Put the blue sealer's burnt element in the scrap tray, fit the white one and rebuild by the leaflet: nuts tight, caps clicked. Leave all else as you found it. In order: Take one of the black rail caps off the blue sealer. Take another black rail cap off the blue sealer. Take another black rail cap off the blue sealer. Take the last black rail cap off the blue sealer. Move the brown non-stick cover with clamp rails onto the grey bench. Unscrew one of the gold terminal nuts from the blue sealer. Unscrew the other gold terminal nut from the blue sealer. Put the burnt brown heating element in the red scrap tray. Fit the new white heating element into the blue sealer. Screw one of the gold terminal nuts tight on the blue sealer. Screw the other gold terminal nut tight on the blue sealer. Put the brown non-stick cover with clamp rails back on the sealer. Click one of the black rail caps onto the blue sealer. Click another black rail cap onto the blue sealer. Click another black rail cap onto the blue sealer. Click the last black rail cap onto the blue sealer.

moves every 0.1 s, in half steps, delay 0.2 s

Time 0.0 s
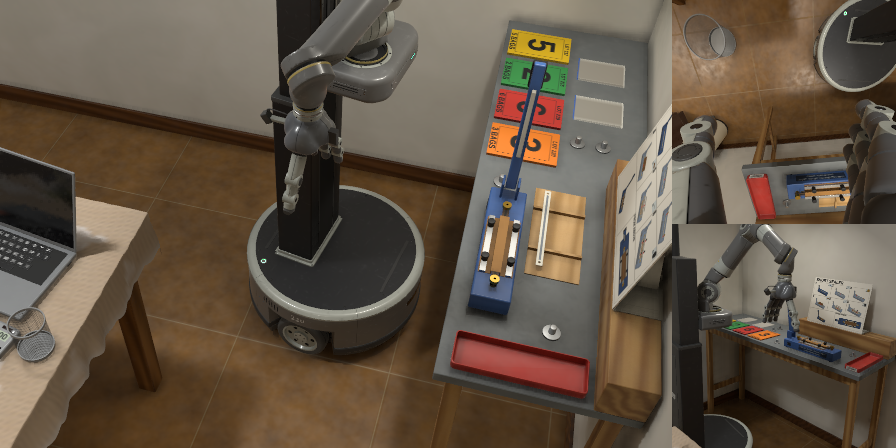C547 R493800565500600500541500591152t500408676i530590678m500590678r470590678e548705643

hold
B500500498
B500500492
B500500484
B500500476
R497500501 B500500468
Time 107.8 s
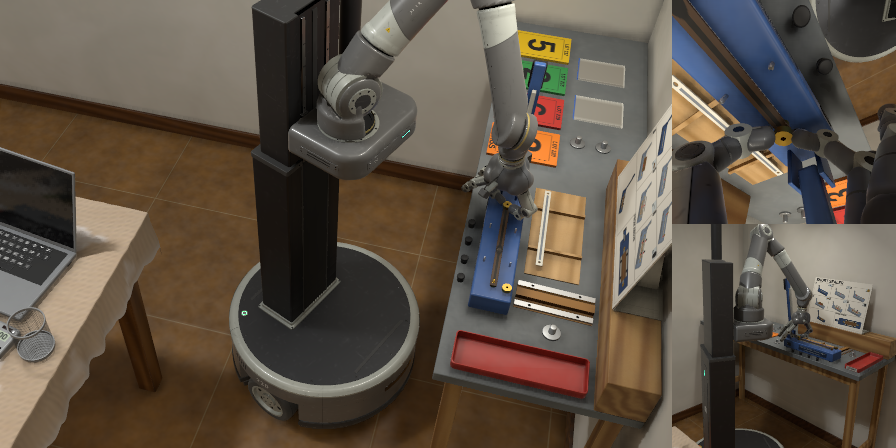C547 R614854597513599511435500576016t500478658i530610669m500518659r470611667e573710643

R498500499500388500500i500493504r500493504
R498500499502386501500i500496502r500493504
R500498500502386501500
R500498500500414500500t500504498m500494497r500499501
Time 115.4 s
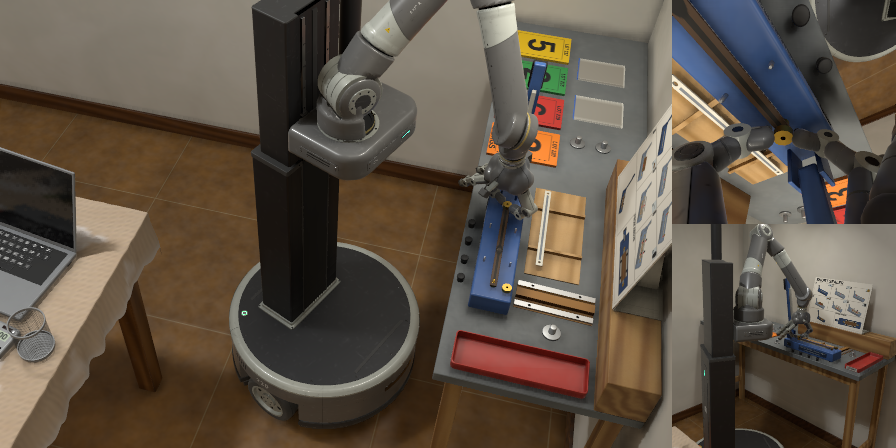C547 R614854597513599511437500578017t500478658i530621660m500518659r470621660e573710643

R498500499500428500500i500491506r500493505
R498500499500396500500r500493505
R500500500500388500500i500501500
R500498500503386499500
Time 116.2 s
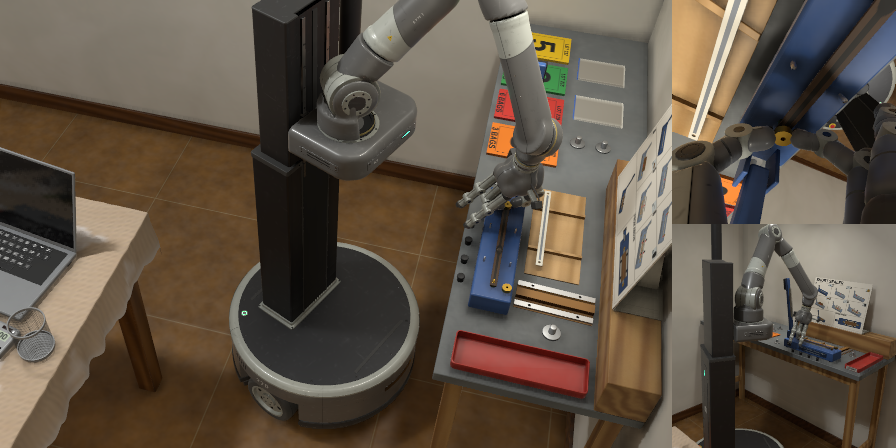C547 R613854597494598517405500467015t500479658i530608670m500517659r470607671e575709631

R499500502500574500500t500497500m500502500r500501500
R499500502500606500500t500498500
R499500502500614500500
R500500500500614500500e494502546
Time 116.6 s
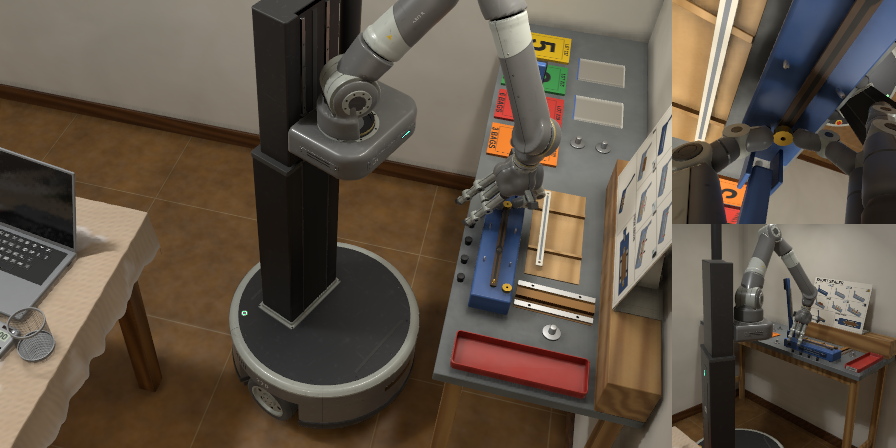C547 R613854597498598518400499494020t500476658i530604673m500520659r470609670e575709632

R500500500498612499500i500503498m500501500r500501499
R500500500497586501500t500506501i500521484m500496501r500517487
R500500500500540500500m500501501
R500500500500506500500t500502499i500516487m500498499
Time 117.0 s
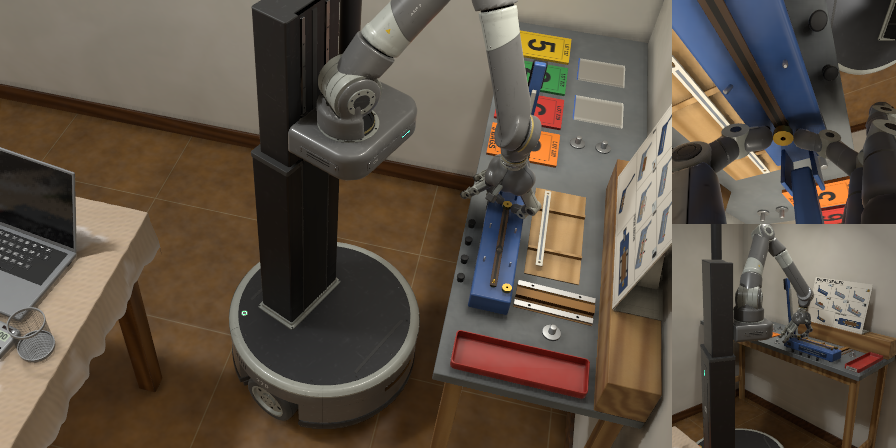C547 R614854597512598513430500572021t500476658i530605672m500520659r470608670e574710641

R497500501500496500500t500504497i500503498m500493496r500503497
R499500502500470500500t500506495i500495504m500487493r500495504
R500500500500428500500t500507496i500493506r500492507
R499498497500398500500t500509496i500490508m500489495r500493505
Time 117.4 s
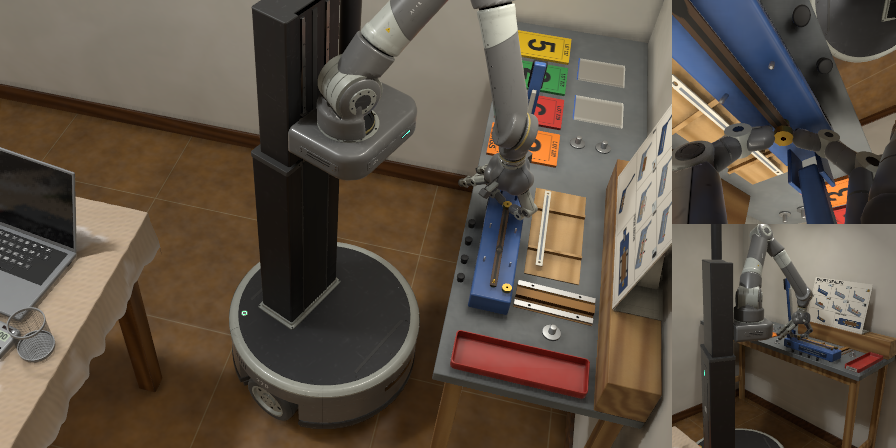C547 R614854597513599512435500576017t500478658i530623659m500518659r470620661e573710644

R498498499500388500500i500493505r500495504
R498498499500386500500i500494504r500495503
R499498497503386499500m500488495r500494504
R499498497503414499500t500504498i500501500m500494497r500498501
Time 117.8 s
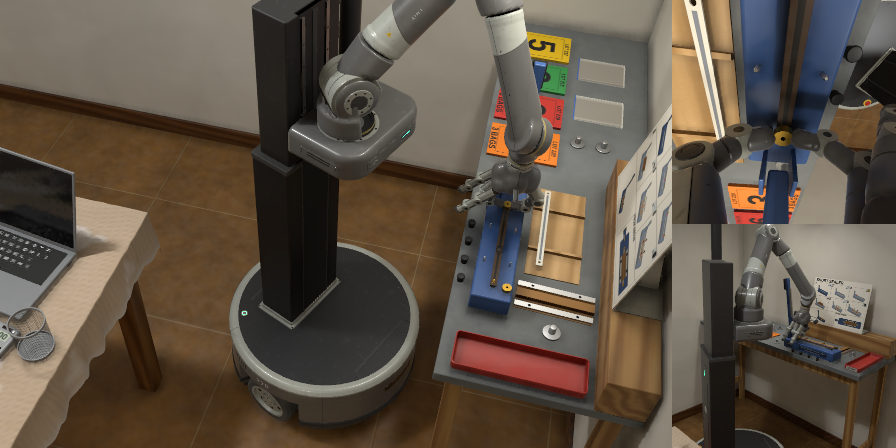C547 R614854597501599517400499508015t500479658i530611668m500517659r470611668e575709636

R498500499500462500500t500500499i500503498m500499500r500503498
R500500500500520500500t500498500m500501500
R500500500500574500500t500498500m500502500
R499500502500606500500
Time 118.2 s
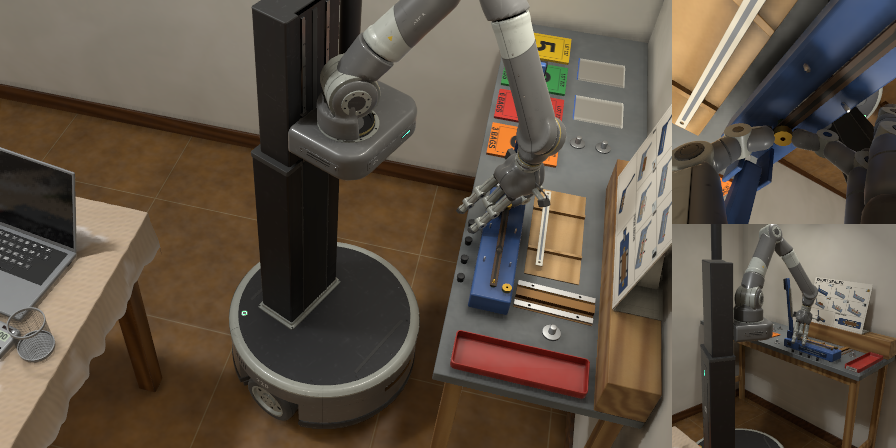C547 R613854597493598516408500461017t500478658i530611669m500518660r470609669e576709631

R499500502500614500500
R499498502498614499500
R500500500497612501500
R500500500500586500500t500506500i500516487m500496501r500514489
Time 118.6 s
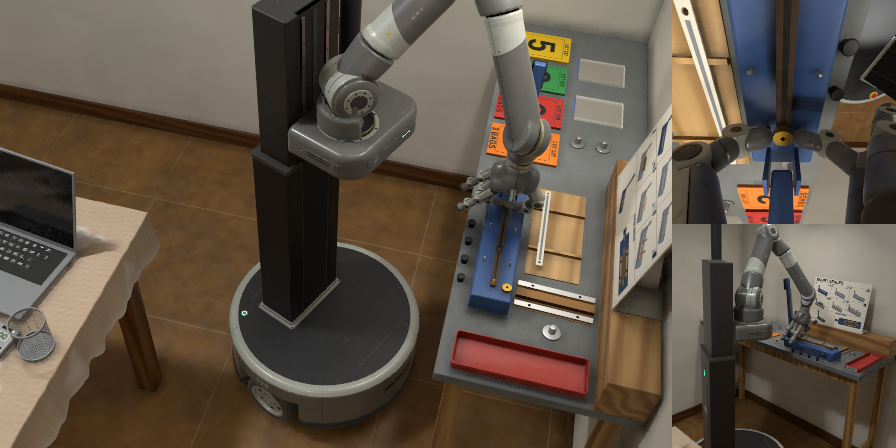C547 R614854597506598517408499538020t500476658i530609670m500520660r470611668e575709635

R500500500500538500500
R500500500t500501500m500499500
Rt500503498i500505495m500495497r500502498
Rt500506496i500499501m500490494r500496503
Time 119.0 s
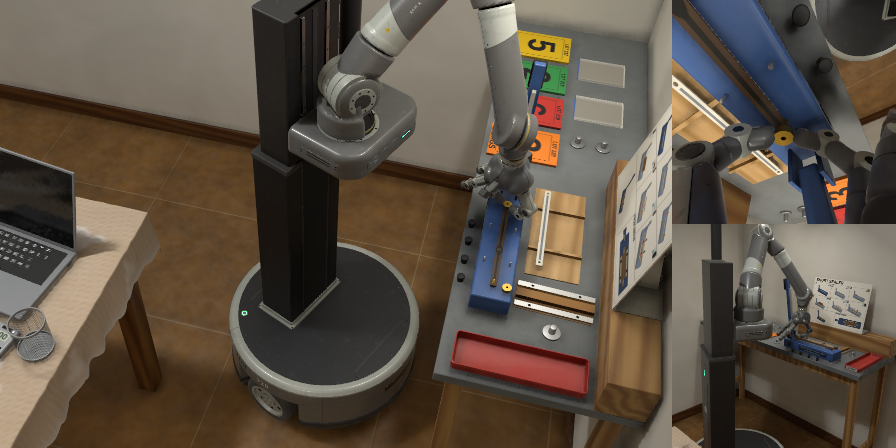C547 R614854597513598511437499578018t500478659i530620662m500519661r470623659e573709643

Rt500509495i500494504m500487492r500492507
Ri500493505m500488493r500492506
R498500499500474500500t500509496i500493505m500487494r500492506
R498498499500428500500i500492505r500492506
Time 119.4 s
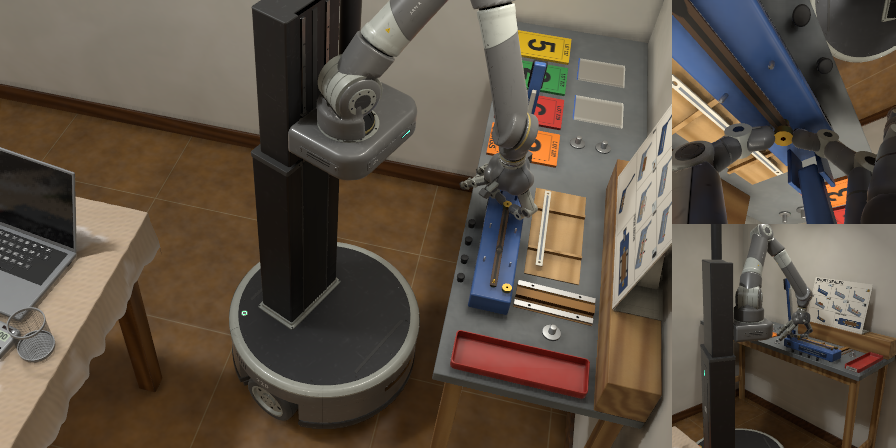C547 R614854597513599511437499577016t500478658i530616664m500518659r470619662e573709643

R498498499500398500500i500492505r500497502
R500498500501388498500i500492505
R500498500503386499500i500492505
R500500500502388501500i500493504r500502499
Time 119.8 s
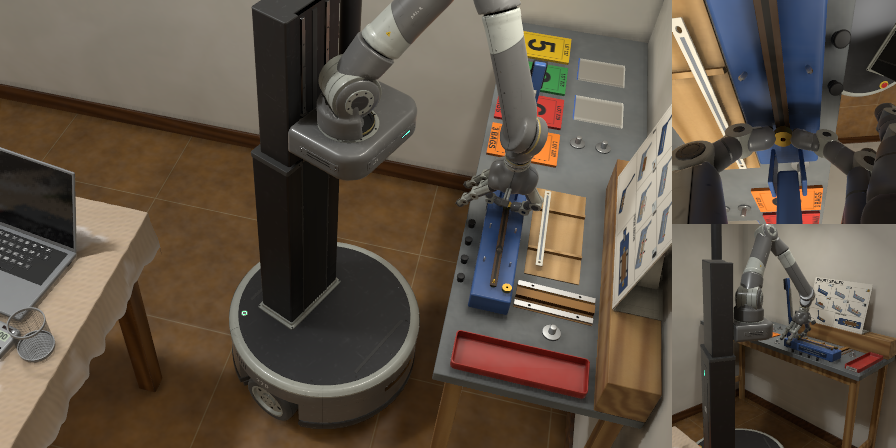C547 R614854597505599516405500530015t500479658i530607670m500517659r470607671e574709637

R500500500500414500500t500504498i500499501m500494497r500502499
R500498500500460500500t500499500i500504497m500499500r500501500
R498498499500520500500t500498500i500505497m500501500
R499500502500574500500t500497500m500502500e499500521
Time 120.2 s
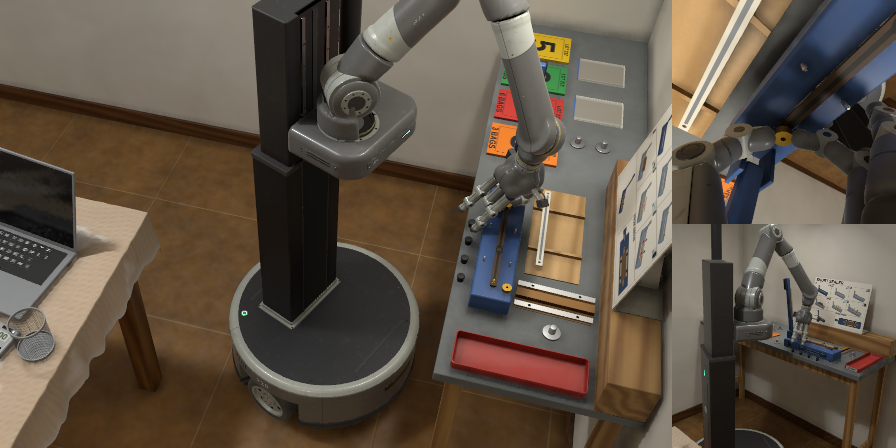C547 R613854597492598516409499460015t500479658i530601674m500518659r470607671e576709631

R499500502498606499500r500499501
R499500502498614499500r500501500
R500500500500614500500
R500500500500612500500i500503498m500501500r500502499
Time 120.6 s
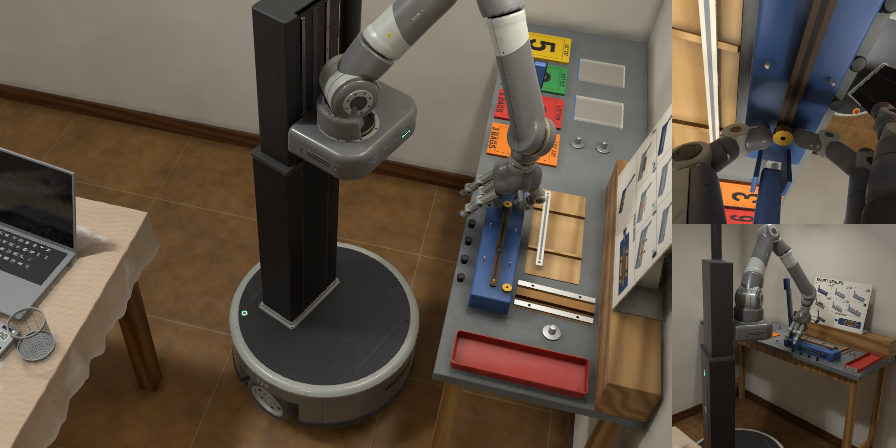C547 R613854597502599517401499517020t500476658i530605671m500520660r470606671e575709634

R500500500500586500500t500506500i500519486m500496500r500519485
R500500500498538499500i500519486
Rt500501500
R498500499500496500500t500502498i500503497m500496498r500504497
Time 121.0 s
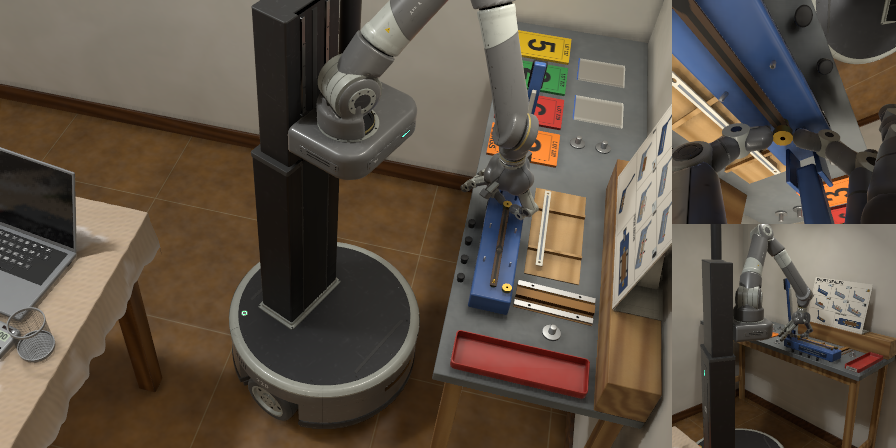C547 R614854597513598512437499577018t500477658i530616664m500519660r470616665e573709643

R497500501500470500500t500505497i500497503m500491495r500495504
R500502500500428500500t500509495i500493506m500487493r500493506
R499500497500398500500i500492506m500488494r500490508
R499498497500388500500t500509496i500492506r500494505
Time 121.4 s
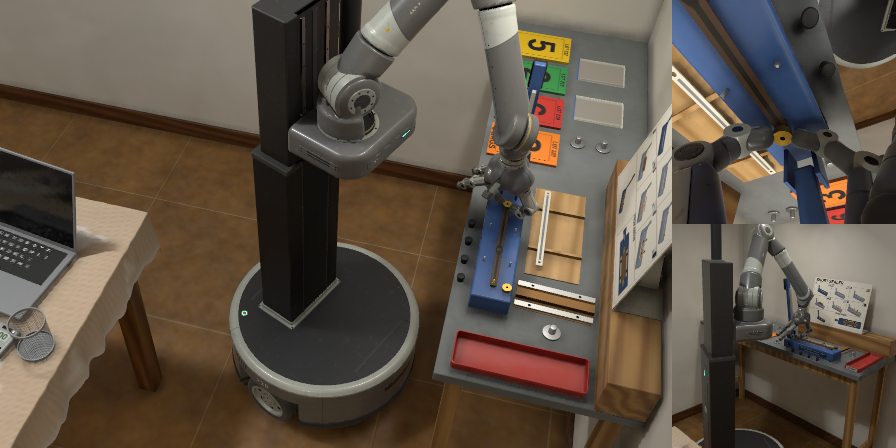C547 R614854597511598513425500566016t500477658i530622659m500517659r470619662e573709642

R500498500502388501500i500492506r500495503
R501500498502388501500i500492505r500497502
R501500498500414500500t500504498i500498501m500494497r500501500
R500498500500462500500t500499500i500504497m500499500
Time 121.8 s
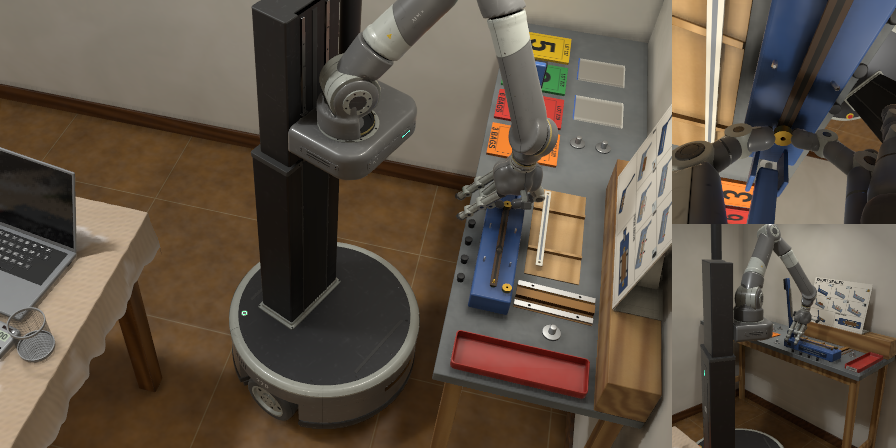C547 R613854597497598517401499487015t500479658i530612667m500517659r470609669e575709633

R500498500500518500500t500498500m500501500r500501499
R500500500500574500500t500497500m500502500
R499500502500606500500r500502499
R499500502500614500500
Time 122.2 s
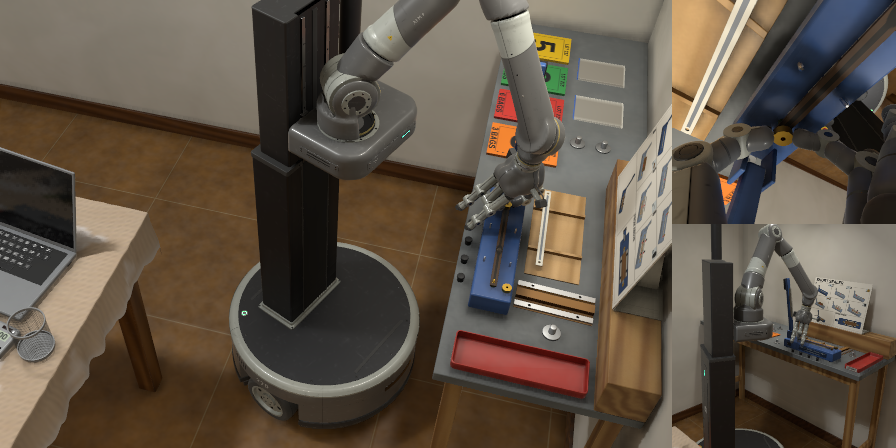C547 R614854597495598517403499474018t500477658i530614666m500519660r470609670e576709631

R499500502498614499500
R499500502498612499500t500501500e491504554
R499500502500586500500t500506500i500511491m500496500r500514489
R500500500500538500500
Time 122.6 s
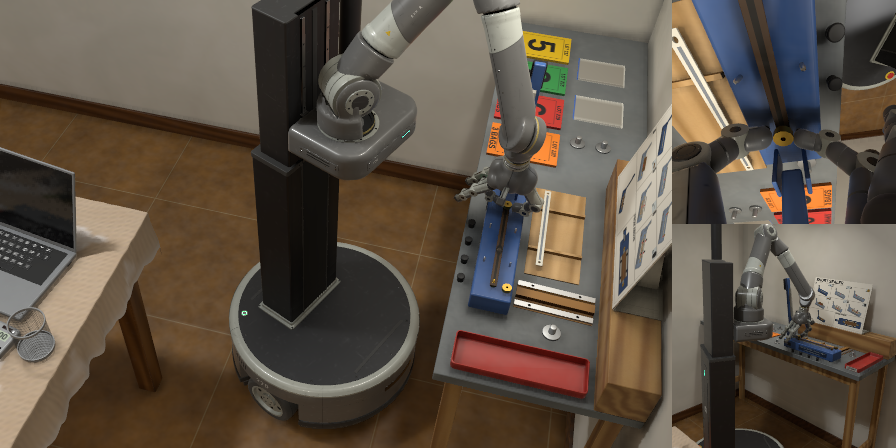C547 R614854597509598515418499557021t500475658i530614665m500520660r470611668e574709638

Rt500501500i500508493m500496501
Rt500502499i500501499m500496498r500503497
Rt500505497i500493506m500490495r500498501
Rt500509495m500487492r500494505
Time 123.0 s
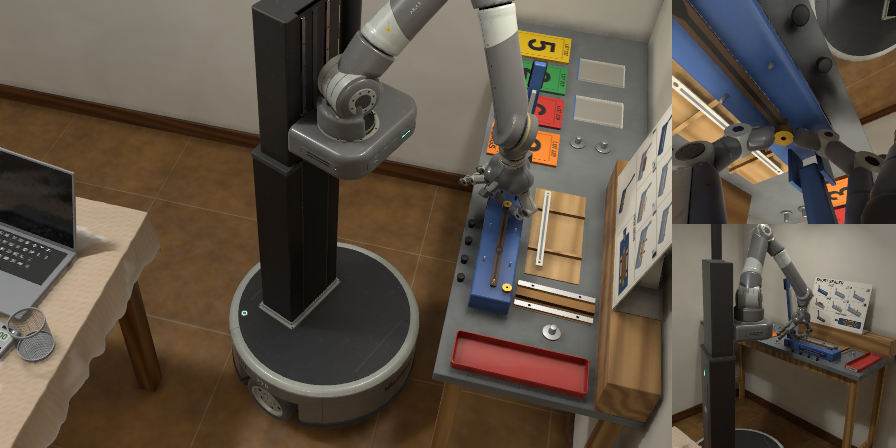C547 R614854597513598511437499578018t500477658i530624657m500519661r470622659e573710644

Ri500492506m500488493r500493505
R498500499500474500500t500509496i500492506m500487494r500495504
R498500499500428500500i500492506r500496503
R499498497500396500500i500492505r500499501
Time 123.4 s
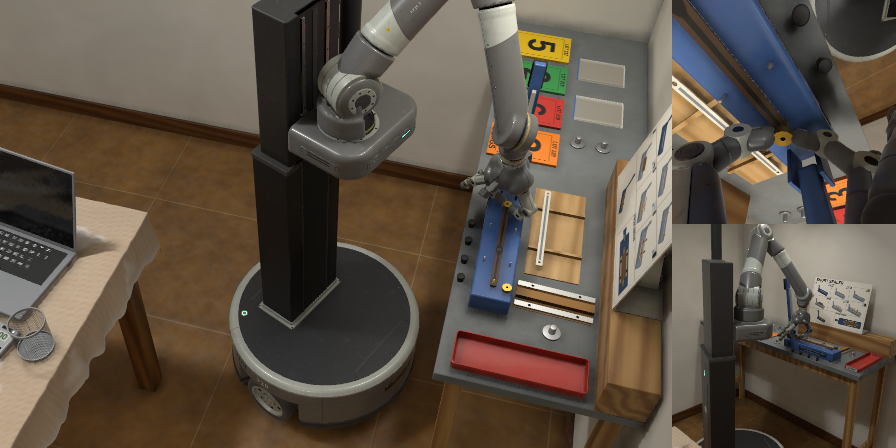C547 R614854597513599512435499576016t500478657i530616664m500517659r470611668e574710644

R499498497500386500500i500492505r500499501
R500500500501386498500i500492505
R500500500503388499500i500492505
R500498500502416501500t500504498i500498501m500494497
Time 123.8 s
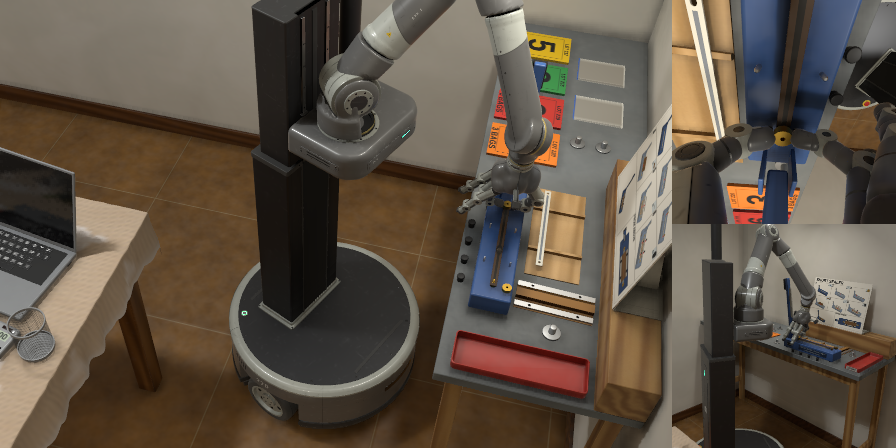C547 R613854597501599517400500508015t500479658i530606671m500517659r470609670e575709635

R500500500500462500500t500499500i500504497m500499500r500502499
R500500500500518500500t500498500m500501500
R500500500500574500500t500497500m500502500
R500500500498606499500i500502499
